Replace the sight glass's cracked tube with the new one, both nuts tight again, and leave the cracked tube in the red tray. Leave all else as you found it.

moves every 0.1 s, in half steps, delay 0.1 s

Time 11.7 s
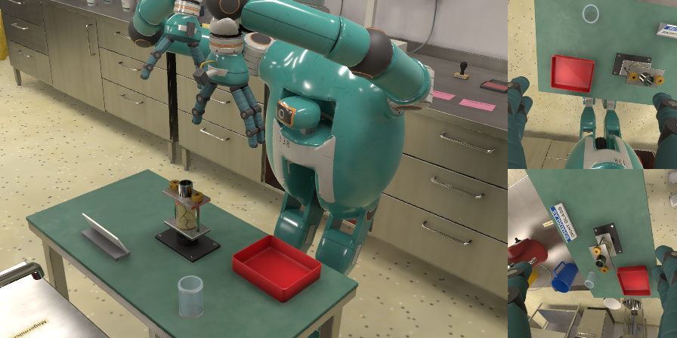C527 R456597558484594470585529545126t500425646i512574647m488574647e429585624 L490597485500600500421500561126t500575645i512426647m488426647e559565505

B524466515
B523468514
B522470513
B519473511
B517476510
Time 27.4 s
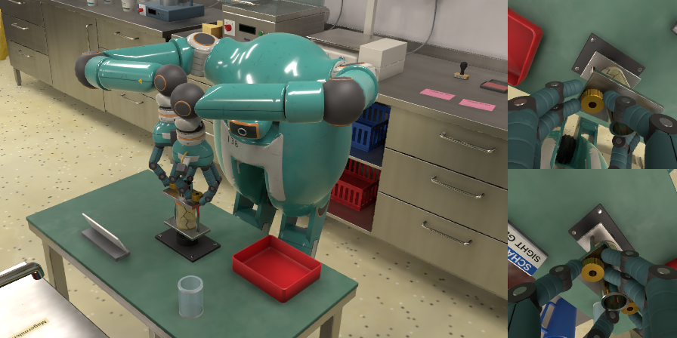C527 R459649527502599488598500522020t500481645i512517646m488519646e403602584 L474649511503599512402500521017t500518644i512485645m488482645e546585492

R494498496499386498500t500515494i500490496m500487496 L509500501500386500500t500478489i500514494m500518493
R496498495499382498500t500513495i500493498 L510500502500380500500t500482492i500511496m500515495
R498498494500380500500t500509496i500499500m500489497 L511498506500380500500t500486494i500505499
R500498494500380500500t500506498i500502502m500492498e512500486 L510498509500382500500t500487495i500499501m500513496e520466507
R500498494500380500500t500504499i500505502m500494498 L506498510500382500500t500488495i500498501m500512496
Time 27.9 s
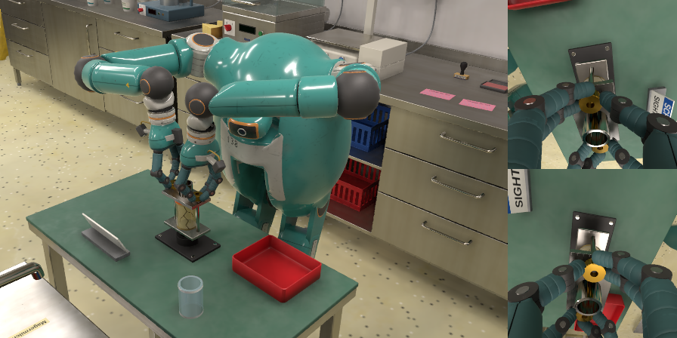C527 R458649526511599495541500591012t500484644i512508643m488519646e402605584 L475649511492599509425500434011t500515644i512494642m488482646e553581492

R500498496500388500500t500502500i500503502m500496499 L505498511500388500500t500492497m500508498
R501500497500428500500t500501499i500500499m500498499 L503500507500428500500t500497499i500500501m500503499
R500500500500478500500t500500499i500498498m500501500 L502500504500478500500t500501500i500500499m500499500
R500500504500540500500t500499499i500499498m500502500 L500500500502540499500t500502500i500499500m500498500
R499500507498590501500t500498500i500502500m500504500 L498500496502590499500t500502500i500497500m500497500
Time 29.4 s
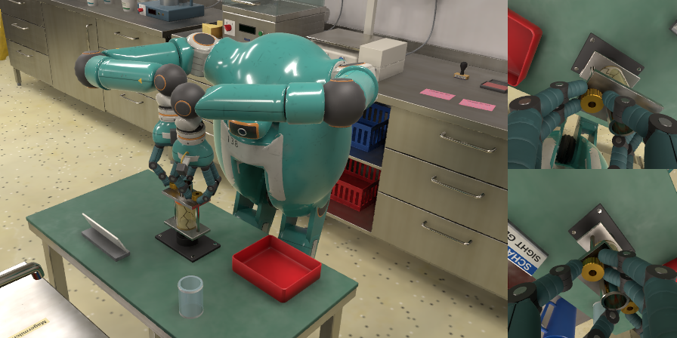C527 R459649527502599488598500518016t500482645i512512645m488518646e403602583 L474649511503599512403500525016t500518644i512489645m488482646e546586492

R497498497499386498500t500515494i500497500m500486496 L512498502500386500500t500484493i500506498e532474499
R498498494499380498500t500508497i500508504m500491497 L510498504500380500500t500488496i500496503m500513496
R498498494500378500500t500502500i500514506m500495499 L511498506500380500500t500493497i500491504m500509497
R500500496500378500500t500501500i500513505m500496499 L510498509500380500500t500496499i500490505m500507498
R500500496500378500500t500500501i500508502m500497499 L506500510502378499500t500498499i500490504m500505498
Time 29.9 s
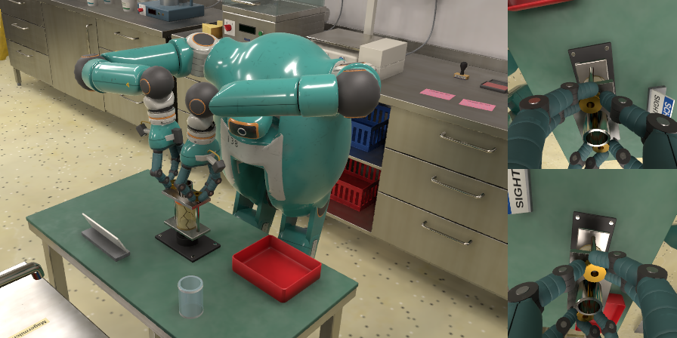C527 R458649526511599495542500591012t500484644i512507644m488519646e403604584 L475649511492599509424499435010t500516644i512497642m488481646e553580492

R500500494500388500500t500501500i500500499m500498500e517498478 L504500509502386499500t500498499i500496501m500503499e502466510
R500500496500426500500t500501500i500497499m500499500 L503500507500426500500t500499500i500503499m500501500e499474509
R500500500500476500500t500500499m500501500 L502500504500478500500t500499499i500506497m500499500
R500500504500540500500t500499499i500500499m500503500 L499500498500540500500t500501499i500503498m500497500
R500502506500592500500t500498499i500503500m500504500 L498500494500590500500t500502499i500499499m500496500
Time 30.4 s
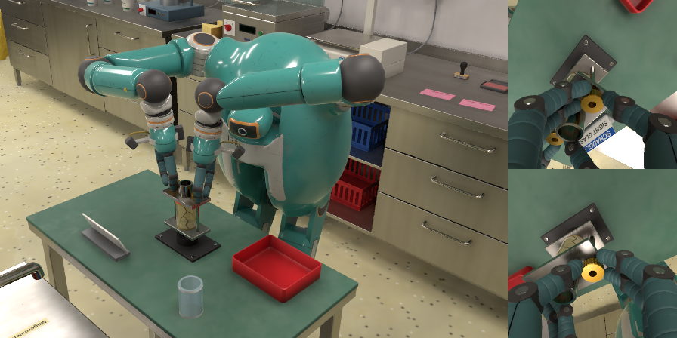C527 R458649525512599503468500595017t500482645i512512645m488519647e405604580 L476649513488599501489500401015t500519645i512492645m488481646e554574494

R501500508500614500500t500498500 L495500493500614500500t500502500
R501498508500618500500m500500499 L495500493500618500500m500499500
R503498507500620500500t500499500m500499500e491486510 L493500494500620500500m500501500
R505500507500620500500i500502500e495484504 L492500497500620500500
R507500506500618500500t500499500i500505501e501488497 L492500497500618500500i500493501
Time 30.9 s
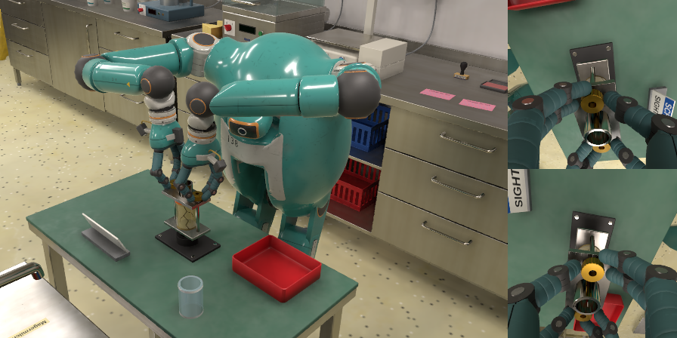C527 R458649527510599492560500580022t500479645i512515645m488522646e402603584 L475649511494599511412500452019t500521644i512491644m488478646e551582492

R508500503500610500500t500502501i500502501m500497500e508490492 L493500499501610502500t500499501i500492503m500503500
R504498500500572500500t500503499i500499500m500497499 L496500500501572502500t500499500i500496502m500502500
R503500501500524500500t500513496i500489497m500489497 L498500501500524500500t500488496i500507498m500510497
R497502499502460499500t500504499i500498499m500497499 L503502501499460498500t500477489i500518493m500518493
R495500498502410499500t500511497i500494498m500492498 L506500500500410500500t500480491i500517493m500516494
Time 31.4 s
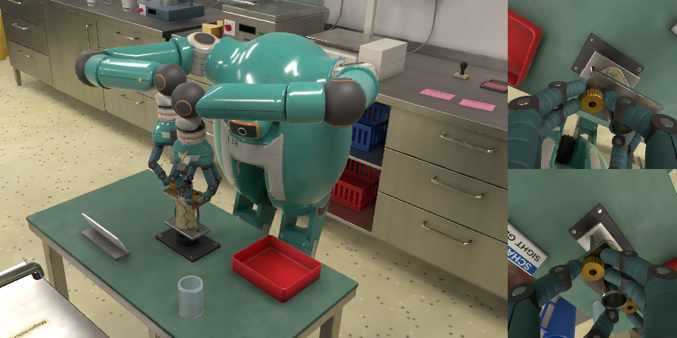C527 R459649527502599488598500518018t500482644i512515645m488518646e403601584 L474649511503599512403500525018t500519644i512486645m488482646e546586492

R494500496500386500500t500517493i500491497m500486495 L512498502500386500500t500483493i500511497m500516494e533474497
R496500495500382500500t500515494i500492497m500486495 L512498504500380500500t500486494i500503500m500514495e530468500
R498500496500380500500t500512495i500496499m500488496 L509498507500380500500t500489496i500495503m500511496
R498500494500380500500t500508498i500503502m500491498 L508498508500380500500t500493498i500491504m500508498
R500500494502380499500t500505499i500506503m500493499 L506500510500380500500t500496499i500490504m500506498
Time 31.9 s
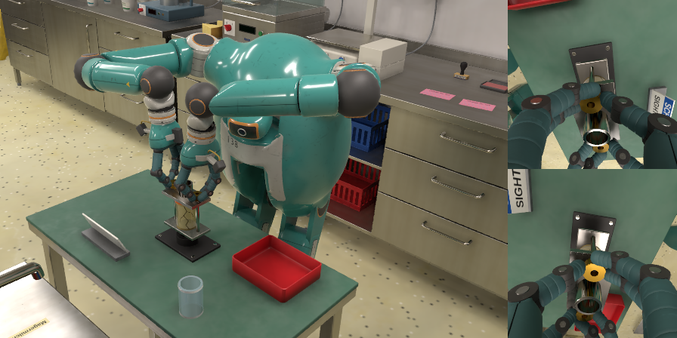C527 R458649526511599495542500591011t500485644i512507643m488519646e402604584 L475649511492599509425500434009t500516643i512499642m488482646e553580492

R500500496500388500500t500503499i500505502m500495499 L505500511500390500500t500498499i500493503m500504499
R501500497500426500500t500501499i500500499m500498499e512496486 L501500508500428500500t500499500i500501500m500502500
R500502500500476500500t500500499i500497498m500501499 L502500504500478500500t500499499i500505497m500499500
R500502504500540500500t500499499i500498498m500502499 L499498498500540500500t500501499i500504497m500498500
R499502509500592500500t500498500i500501500m500504500 L498500494500590500500t500502499i500500498m500496499e500520494
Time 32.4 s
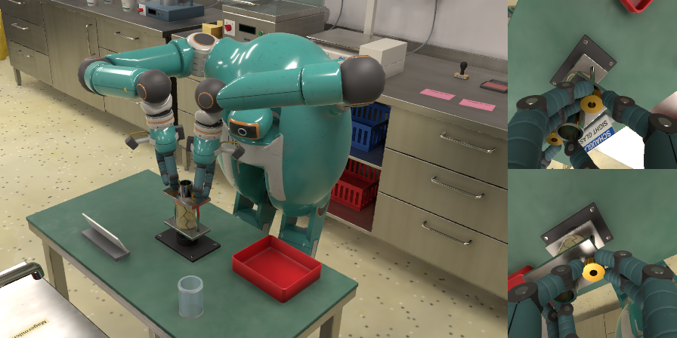C527 R458649525512599504468500595015t500483645i512510644m488519646e406604580 L476649513488599501489500401014t500518644i512494644m488481646e554575493

R500500511501614502500i500502500 L495500493500614500500m500497500
R499498509501618502500i500503500m500501500 L493500494500618500500m500499500
R503500507500620500500i500502500m500499500 L493500494500618500500m500502500
R505500507498620501500t500500499i500501500m500498500 L492500497500620500500
R507500506500618500500e502484499 L490500498500620500500t500499500i500501500
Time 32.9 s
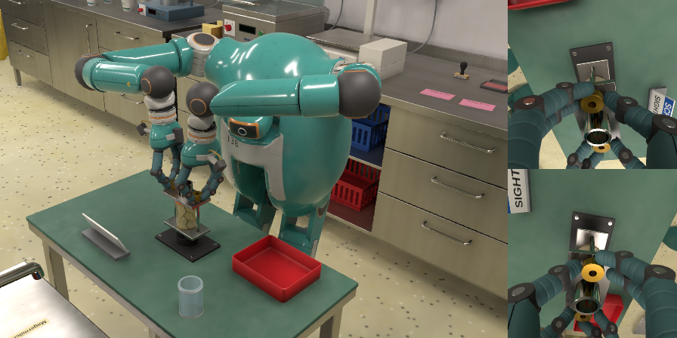C527 R458649527510599493560500580019t500480645i512511643m488522646e402603584 L475649511494599511412500452017t500520644i512494642m488479646e552582492

R508500503500610500500t500501501i500506504m500497501 L491500499500612500500t500500502i500489505m500502501
R504500500500574500500t500502500i500504503m500499500 L496500500500572500500t500499502m500503501
R503500501500524500500t500512496i500495499m500491497 L500502500500522500500t500501501i500491503m500499500
R497500499500460500500t500523489i500483493m500482493 L504500500500460500500t500490497i500505498m500508498e514488498
R495500498500408500500t500517493i500488495m500487495 L506500500498410501500t500480491i500519493m500515494
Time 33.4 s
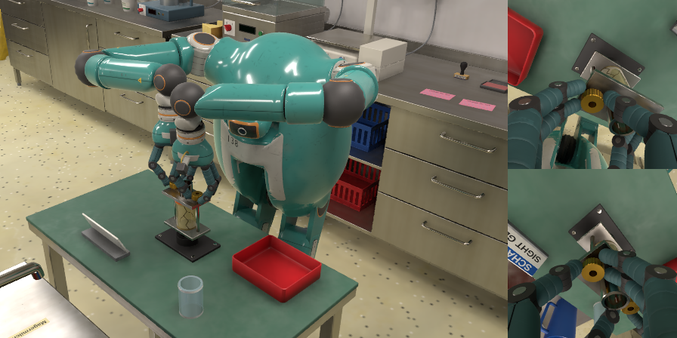C527 R459649527502599488598500518017t500482644i512514646m488519646e403601584 L474649511503599512403500525021t500520645i512484647m488481646e546586492

R496498495501384497500t500510497i500497499m500490497 L509500501498386501500t500482492i500517494m500514495
R498498494502380499500t500507498i500506503m500493498 L510498502500382500500t500486494i500511497
R498498494500380500500t500505499i500508504m500494499 L509498507500380500500t500490496i500500501m500510497e525470503
R500498494500380500500t500503499i500508503m500496499 L508498508500380500500t500494498i500495503m500507498e518466508
R500500494500380500500t500501499i500504501m500497499 L506498508500382500500t500496499i500493503m500505499e510468509
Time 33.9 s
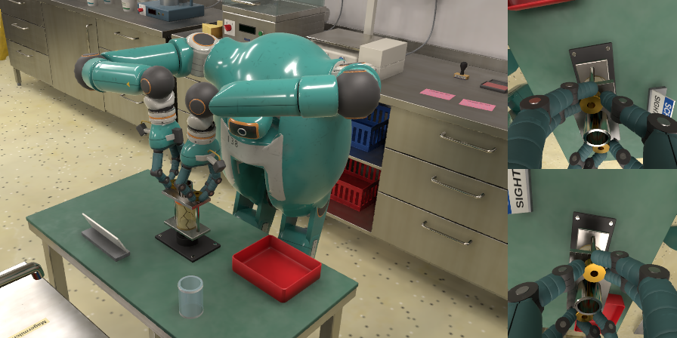C527 R458649526511599495542500591012t500484644i512508644m488519646e402603584 L475649511492599509425500434010t500516644i512497643m488482646e553580492

R502500495500388500500t500501500m500498499 L504498509500390500500t500498499i500496502m500503499e504470509
R501500497502426499500t500501500i500498500m500499500 L503500507500428500500t500499499i500501499m500502499e498482505
R500498500500468500500t500501500i500499500m500501500 L502500504500468500500t500500499i500503498m500499500e499492503
R500500500t500499500i500501500m500503501 Lt500500499i500501498m500498500
Rt500498500i500503500m500504500 Lt500502500i500499499m500497500
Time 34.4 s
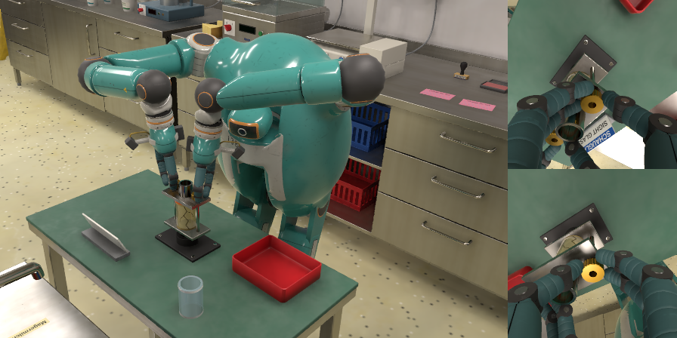C527 R458649525511599504466500594016t500482645i512511645m488519646e406604580 L476649513488599501491500400014t500519644i512494644m488482646e554574494

Rt500498500 Lt500502500i500497500m500497500
Rm500501500 Lt500502500m500498500
R500500500500508500500t500499500m500499500 L500500500500508500500m500501500
R500500504500548500500 L498500496500548500500i500490501m500501500
R499500507500592500500t500499500i500505501 L497500493500592500500t500501501i500489502
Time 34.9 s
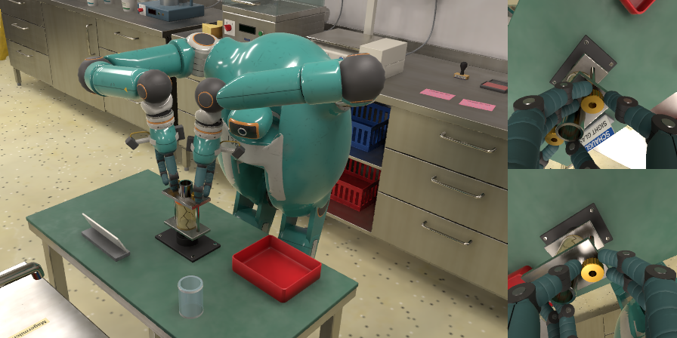C527 R458649525511599504468500595021t500480645i512514645m488522647e406604580 L476649513488599501490500401019t500521644i512492644m488479646e554574494

R499500509500614500500t500498500i500506501e483492522 L494500492500614500500i500490502m500499500
R501500508500618500500t500499500e486486519 L495500493502618499500t500501501i500494502
R505498507500618500500t500499500i500504500 L493500494500618500500i500496501
R505500507500618500500i500503500 L492500497501618502500
R507500506500620500500t500499500 L492500497501620502500
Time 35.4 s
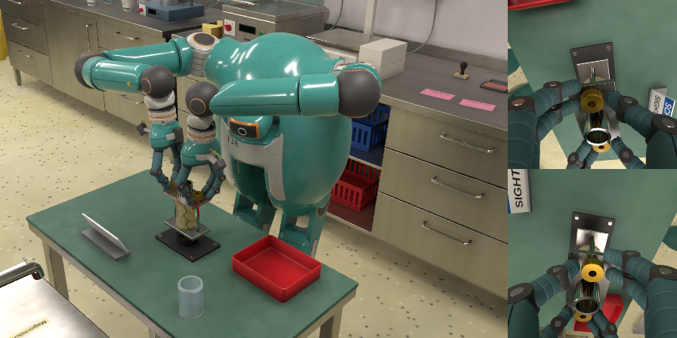C527 R458649527510599493560500580025t500478645i512520646m488521646e402602585 L475649511495599511412500452026t500523645i512480646m488478646e551582492

R508500503500612500500t500503500i500497500m500496500 L493500499500612500500t500496500i500503500m500503500
R504500500500572500500t500507498i500495499m500494499 L496500500500572500500t500496499i500503500m500502500e478504505
R502500499500522500500t500502500i500498500m500497500 L498500501500522500500t500486495i500511497m500510497
R497500499500460500500t500507498i500495499m500494498 L503500501498460501500t500498500i500501500m500501500
R495500498500410500500t500516494i500489496m500487495 L507500501498410501500t500489496i500507498m500508498
